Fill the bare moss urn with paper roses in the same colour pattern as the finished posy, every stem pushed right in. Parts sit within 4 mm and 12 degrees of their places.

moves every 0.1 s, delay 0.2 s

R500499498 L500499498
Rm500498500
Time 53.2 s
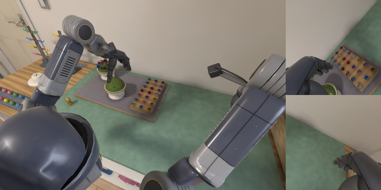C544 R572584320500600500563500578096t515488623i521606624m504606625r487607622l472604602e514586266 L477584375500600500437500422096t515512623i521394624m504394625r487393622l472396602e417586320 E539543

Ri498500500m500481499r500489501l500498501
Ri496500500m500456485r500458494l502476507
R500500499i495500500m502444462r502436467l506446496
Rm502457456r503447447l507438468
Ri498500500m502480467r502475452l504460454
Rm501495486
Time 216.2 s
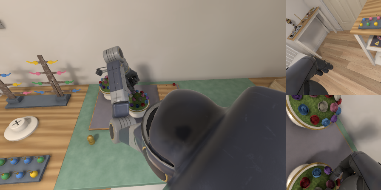C544 R490623391540585465501538593007t515531624i516563625m506544571r490540563l479540557e484612324 L361584183500600500586500450096t515512623i521394624m504394625r487393622l472396602e425586132 E440543

hold
Rm500500501r500500501l500500501
R500497501t500499500i499501500m500500502r500500502l500500502
R499493502t500499500i499501500
R500488505501500501500m500500502r500500502
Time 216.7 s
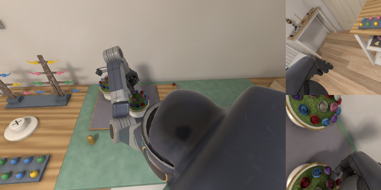C544 R489623391540585465501538593011t515528624i516565625m506544571r490540563l478540557e484612324 L361584183500600500586500450096t515512623i521394624m504394625r487393622l472396602e425586132 E440543

R501482508m500500502l501500501
R514485510503502501500t500497500i500503500r500500501
R535495510506505502500
R550504509508507504500
R555509508509507504500
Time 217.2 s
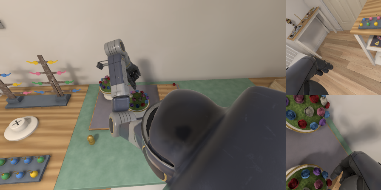C544 R491616395539586467502536593013t515527624i515567625m506543574r490540566l479539559e483608328 L361584183500600500586500450096t515512623i521394624m504394625r487393622l472396602e425586132 E440543

R555512507509507504500
R554513506509507504500
R553514505509507504500
R553515505509507503500
R554516505509507503500
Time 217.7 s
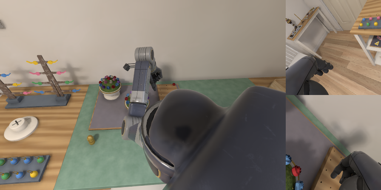C544 R521622400527593477513520597017t515525624i515569625m506543574r490540566l479539559e494615327 L361584183500600500586500450096t515512623i521394624m504394625r487393622l472396602e425586132 E440543

R553518505509507504500
R550520504509507504500
R546521504508507503500
R536520503507506502500
R522518501505504501500
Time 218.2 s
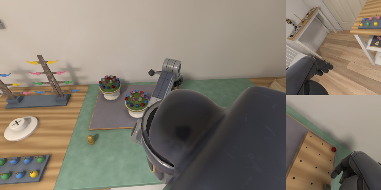C544 R549632403519598490526505596017t515525624i515569625m506543574r490540566l479539559e503620325 L361584183500600500586500450096t515512623i521394624m504394625r487393622l472396602e425586132 E440543

R509514500
R503506500501500500500
hold
hold
hold
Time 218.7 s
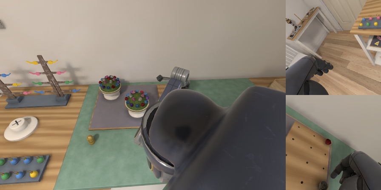C544 R557640404517598495530500595017t515525624i515569625m506544574r490540566l479539559e507622322 L361584183500600500586500450096t515512623i521394624m504394625r487393622l472396602e425586132 E440543

hold
hold
R500499499
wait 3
R500507499
R500513499
R501514499
R501512499
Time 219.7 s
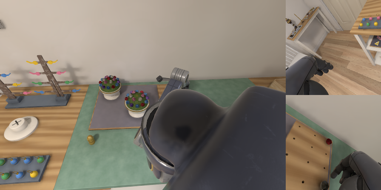C544 R557641403517598495530500595017t515525624i515569625m506544574r490540566l479539559e507623322 L361584183500600500586500450096t515512623i521394624m504394625r487393622l472396602e425586132 E440543

hold
R500502500
hold
Rt500505500i500496500
hold
Ri500496500
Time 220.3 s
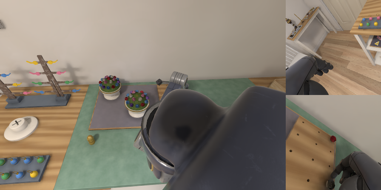C544 R557645403517598495530500595017t515525624i515569625m506544574r490540566l479539559e507624319 L361584183500600500586500450096t515512623i521394624m504394625r487393622l472396602e425586132 E440543

Rt500504500i500495500
Rt501500500i500499500
Rt500502500i500498500m500500498r500500499l500500499
Rt500503499i500497499r500500498l500500498
Rm500500497r500500497
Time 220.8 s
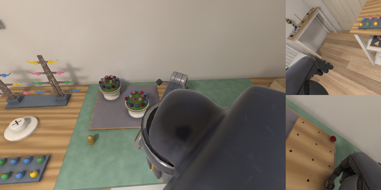C544 R557645403517598495530500595009t515530624i515564625m506543574r490540566l479539559e507624319 L361584183500600500586500450096t515512623i521394624m504394625r487393622l472396602e425586132 E440543

R501497500
R501493500t500502500m500500498l500500499
R501488499
R501483499r500501499
R498477499499500501500
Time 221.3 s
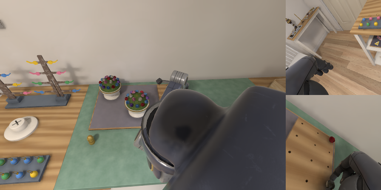C544 R557644403517598495530500595008t515531624i515563625m506544571r490540563l479539557e507624320 L361584183500600500586500450096t515512623i521394624m504394625r487393622l472396602e425586132 E440543

R493470499498498502500
R482468498496496504500
R467471497493494505500
R457475496491492506500
R453478495491491507500
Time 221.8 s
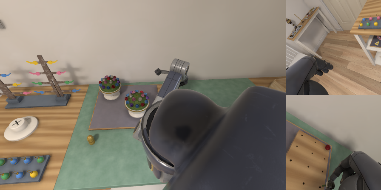C544 R551629403513599491526505596007t515531624i515563625m507544570r490541562l478539557e506619326 L361584183500600500586500450096t515512623i521394624m504394625r487393622l472396602e424586132 E440543

R452480495491491507500
R452481495491492507500
R452483494491492507500e480482510
R451484494491492507500e480482509
R452487494491492507500t500502499
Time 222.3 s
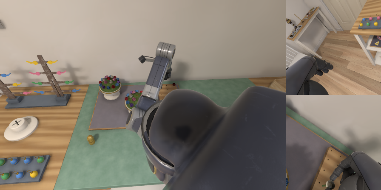C544 R527619400505597478511522597007t515531624i515563625m507544570r490541562l478539557e499611333 L361584183500600500586500450096t515512623i521394624m504394625r487393622l472396602e425586132 E440543

R455491493492492507500
R464498492494494505500
R479506492496496503500
R491508494498498502500
R498505497
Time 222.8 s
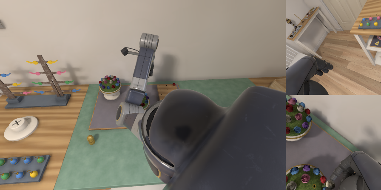C544 R502613396498593464494536593007t515531624i515563625m507544570r490541562l478539557e490604335 L361584183500600500586500450096t515512623i521394624m504394625r487393622l472396602e425586132 E440543

hold
hold
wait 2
R501501499
R500503498
R499506497
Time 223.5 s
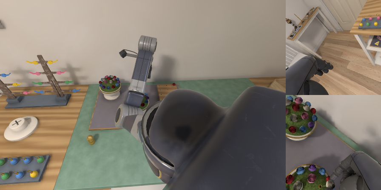C544 R499616395497592462492538592007t515532624i515563625m507544570r490541562l478539557e489606334 L361584183500600500586500450096t515512623i521394624m504394625r487393622l472396602e425586132 E440543

R499508497
R499509496
R499510495
R499509495
R499507496
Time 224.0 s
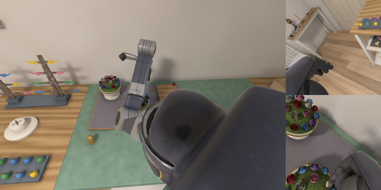C544 R499619393497592462492538592007t515532624i515563625m507544570r490541562l478539557e489608331 L361584183500600500586500450096t515512623i521394624m504394625r487393622l472396602e425586132 E440543

hold
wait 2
Rt500501500i500499500
Rt500501500i500500501
Rt500498500i500502500
Rt500497500i500503500
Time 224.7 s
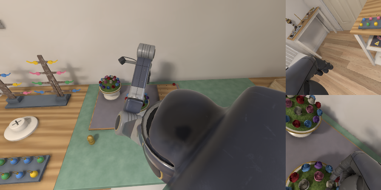C544 R498622392497592462492538592007t515532624i515563625m507544570r490541562l478539557e488610329 L361584183500600500586500450096t515512623i521394624m504394625r487393622l472396602e425586132 E440543

hold
Rt500498500m500500501r500500501
Rt500498500i500502500m500500502r500500502l500500502
hold
R501497501m500500502r500500502
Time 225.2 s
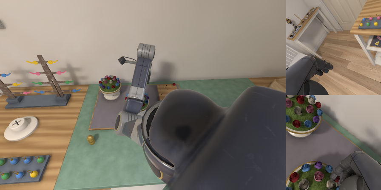C544 R498622392497592462492538592011t515529624i515565625m507544570r490541562l478539557e488610329 L361584183500600500586500450096t515512623i521394624m504394625r487393622l472396602e425586132 E440543

R502493502t500499501m500500502l501500501
R504488505r500500501
R506483508r500499501
R514485513502500499500t500498500i499502500l500500501
R525492521505500498500
R533500526507500497500i500502500
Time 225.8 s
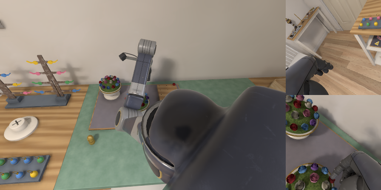C544 R499619394497592462492538592014t515527625i515567625m507543574r490541565l479539559e489607333 L361584183500600500586500450096t515512623i521394624m504394625r487393622l472396602e425586132 E440543

R537505527507500496500i500501500
R539508527508500496500
R539510528508500496500
R538512527508500496500
R537513526508500496500
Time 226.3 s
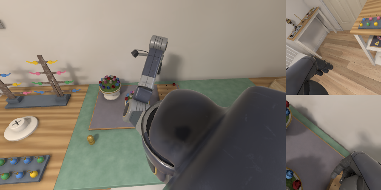C544 R514617406502596471493529595017t514525624i515569625m507544574r490540566l479539560e497604339 L361584183500600500586500450096t515512623i521394624m504394625r487393622l472396602e425586132 E440543

R538515526509501496500
R538516526509501496500
R537517525508500496500
R536517525508500496500
R534519524508500496500
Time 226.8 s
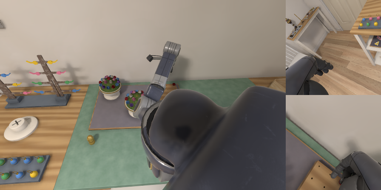C544 R535625422509598485496515599017t514525624i515569625m507544574r490540566l479539560e507604342 L361584183500600500586500450096t515512623i521394624m504394625r487393622l472396602e425586132 E440543

R531520521508500497500
R523519515507500497500
R512517508
R504512503502500499500
R501505500
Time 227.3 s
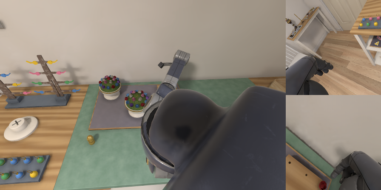C544 R553635435516599498496503600017t514525624i515569625m507544574r490540566l479539560e517602343 L361584183500600500586500450096t515512623i521394624m504394625r487393622l472396602e424586132 E440543

hold
hold
hold
R500506499
R500513499
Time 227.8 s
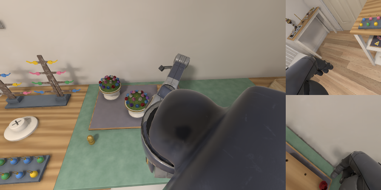C544 R555639436517599500496500600017t514525624i515569625m507544574r490540566l479539560e517603343 L361584183500600500586500450096t515512623i521394624m504394625r487393622l472396602e425586132 E440543

R501514499
R501511499
R501506499
hold
hold
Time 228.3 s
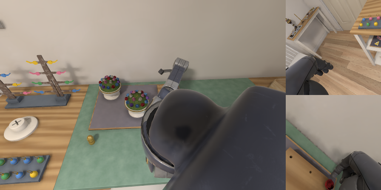C544 R555645436517599500496500600017t514525624i515569625m507544574r490540566l479539560e518605341 L361584183500600500586500450096t515512623i521394624m504394625r487393622l472396602e424586132 E440543

Rt501505500i500496500
Ri500495500
R500499500t500505500i500495500
Rt500504500i500495500
Rt500502499i500497499l500500499
Rt500502499m500500498r500501498l500500498
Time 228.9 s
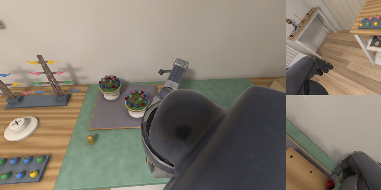C544 R555645436517599500496500600010t515530624i515565625m507544574r490540566l479539560e518605341 L361584183500600500586500450096t515512623i521394624m504394625r487393622l472396602e425586132 E440543

Rt500504499i500497499
R500495499m500500497r500501498l501500498
R500490499r500500498e496497502
R501484499e496495504
R501479499
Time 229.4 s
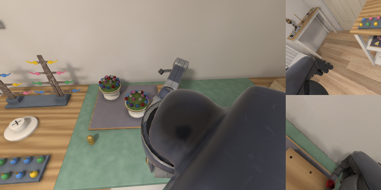C544 R555644436517599500496500600008t515531624i515563625m507544571r490541564l479539558e518605341 L361584183500600500586500450096t515512623i521394624m504394625r487393622l472396602e424586132 E440543

R499471497
R494464494
R484462485
R473465476
R466471470
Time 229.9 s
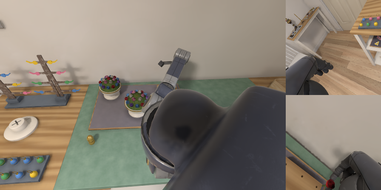C544 R554631435517599501496500600007t515532624i515563625m507544571r490541563l479539557e515602343 L361584183500600500586500450096t515512623i521394624m504394625r487393622l472396602e424586132 E440543

R463476467
R462480465
R461483465
R460486465
R460488464
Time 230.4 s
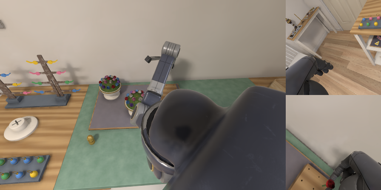C544 R534615418517598501496499600007t515532624i515563625m507544571r490541563l479539557e503609337 L361584183500600500586500450096t515512623i521394624m504394625r487393622l472396602e425586132 E440543

R460489464e479510480
R460491464
R459493464
R460496464
R462500466
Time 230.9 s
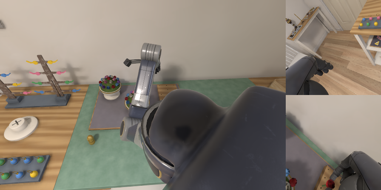C544 R512609399517598501496499600007t515532624i515563625m507544571r490541563l479539557e493615326 L361584183500600500586500450096t515512623i521394624m504394625r487393622l472396602e425586132 E440543

R466504470
R477510480
R490514490
R498510497
hold
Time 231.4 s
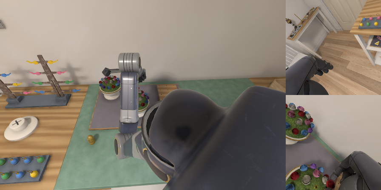C543 R495611385517598501496500600006t515532624i515563625m507544571r490541563l479539557e488621314 L361584183500600500586500450096t515512623i521394624m504394625r487393622l472396602e425586133 E440543

hold
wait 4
R502500501
hold
R501500500
hold
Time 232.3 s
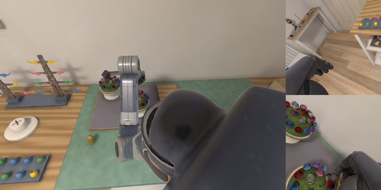C543 R494613384517599500496500600006t515532624i515563625m507544571r490541563l479539557e489622312 L361584183500600500586500450096t515512623i521394624m504394625r487393622l472396602e425586132 E440543

hold
R500502500
R500504500
R500507499
R501509499
R502511500
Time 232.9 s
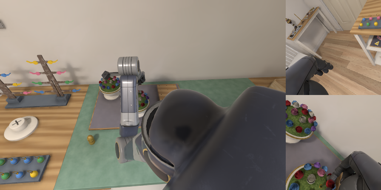C543 R494614384517599500496500600006t515532624i515563625m507544571r490541563l479539557e489623311 L361584183500600500586500450096t515512623i521394624m504394625r487393622l472396602e425586133 E440543

R501512500
R501510500
R501507500
R501504500
hold
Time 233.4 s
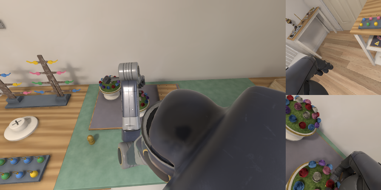C543 R494620384517599500496500600006t515532624i515563625m507544571r490541563l479539557e492626308 L361584183500600500586500450096t515512623i521394624m504394625r487393622l472396602e425586133 E440543

hold
Rt500501500
Ri500499500
Rt500499500i500501500
Rt500498500i500503500
Rt500497500
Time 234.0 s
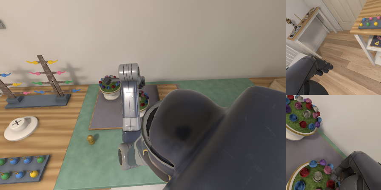C543 R494621384517599500496500600007t515532624i515563625m507544571r490541563l479539557e492626307 L361584183500600500586500450096t515512623i521394624m504394625r487393622l472396602e425586133 E440543

Rt500498500
Rt500498500m500500501r500500501l500500501
Rt500498500m500500502r500500502l500500502
R501499500i500501500
R501495500m499500502r500500502
R501489500l500500501
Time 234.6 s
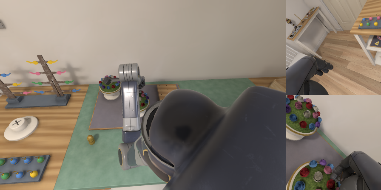C543 R494621384517599500496500600012t515528624i515566625m507544572r490541564l479539558e492626307 L361584183500600500586500450096t515512623i521394624m504394625r487393622l472396602e425586133 E440543

R501482500501499500500
R503478500500497500500t500497500i499503500m500500501r500500501
R512476499500491500500
R521476497500486500500
R529481496500483500500i500501500
